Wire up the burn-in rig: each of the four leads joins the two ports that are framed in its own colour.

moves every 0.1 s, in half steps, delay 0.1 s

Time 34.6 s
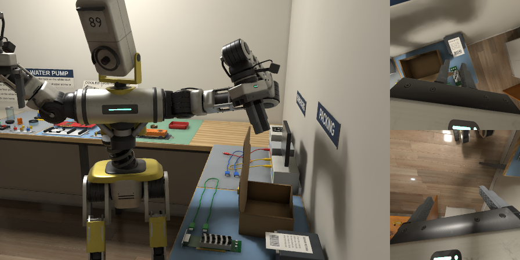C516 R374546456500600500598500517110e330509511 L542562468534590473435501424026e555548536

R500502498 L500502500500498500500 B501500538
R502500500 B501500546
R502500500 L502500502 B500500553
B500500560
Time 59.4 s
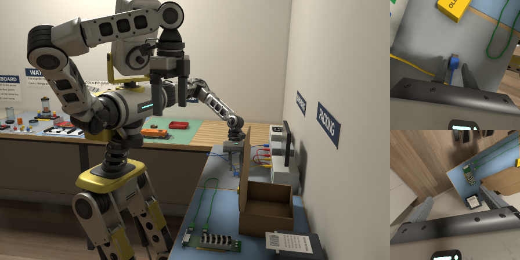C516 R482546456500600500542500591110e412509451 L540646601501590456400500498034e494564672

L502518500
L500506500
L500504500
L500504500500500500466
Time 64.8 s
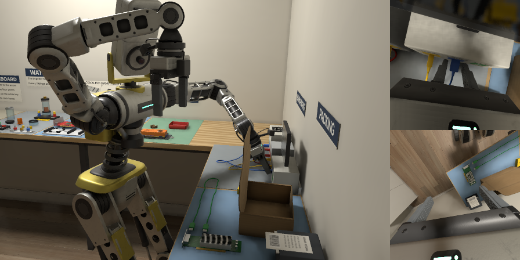C516 R482546456500600500542500591110e412509451 L574640589550586492484500401034e519563653

L498498500
L498488500
L494472496500502500500
L474456482500510502500
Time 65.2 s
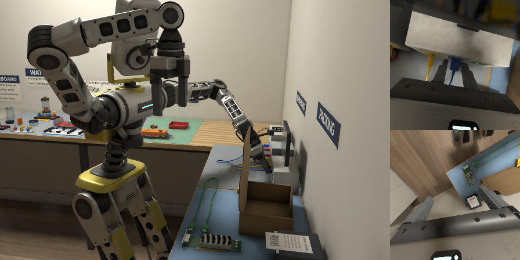C516 R482546456500600500542500591110e412509451 L573638589550586492484500401034e518563654

L452444464500522502497
L428452446502532504500
L410466434502538506500
L404476428502542506500e514484482
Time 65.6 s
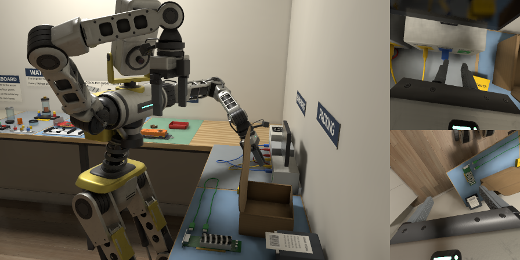C516 R482546456500600500542500591110e412509451 L563628581547587485470500405031e516561656

L404480424502544504500
L406484420504544506500
L408490416504544506500
L412492410504544506500e550480422
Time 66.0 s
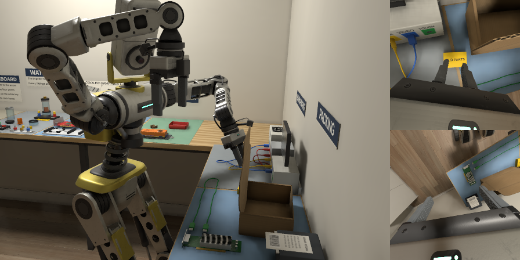C516 R482546456500600500542500591110e412509451 L542623565537589473440500420031e521558650

L416494406504544506500e550478402
L424498404506544506500e546482392
L430502400506544504500e538488380
L434506396506544504500e528494374
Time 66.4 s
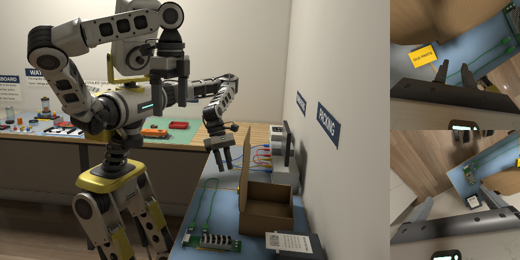C516 R482546456500600500542500591110e412509451 L523622544523592467417501444031e532554629

L440512394506544504500e518500378
L454518390506546504500
L464526388506546502500
L478534392506542502500
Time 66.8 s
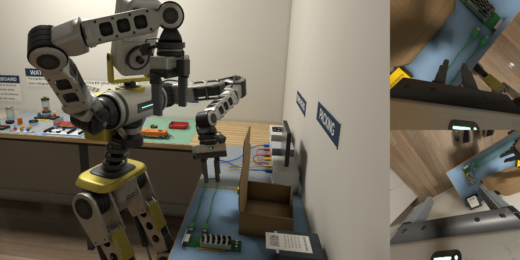C516 R482546456500600500542500591110e412509451 L510625521509594467403500475031e536553601

L488538398506538502500
L494542418506532500500
L498542442504524498500
L502532470500512498500
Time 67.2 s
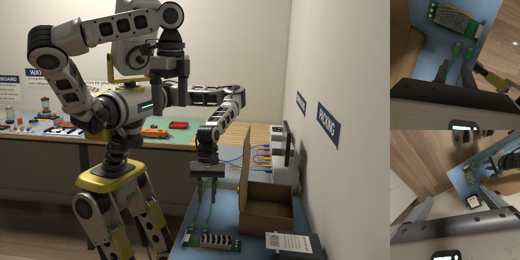C516 R482546456500600500542500591110e412509451 L506633499498596471400500505031e532560579

L502522490498504500500
L502512498
L502504500500500500500
hold
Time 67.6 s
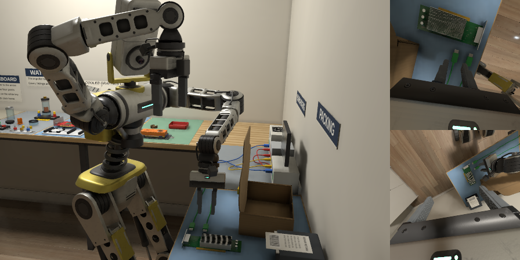C516 R482546456500600500542500591110e412509451 L506638495497596471401500510031e531564575

hold
hold
L500506496496500500500
L500514494490502500500
L500528490482504502500
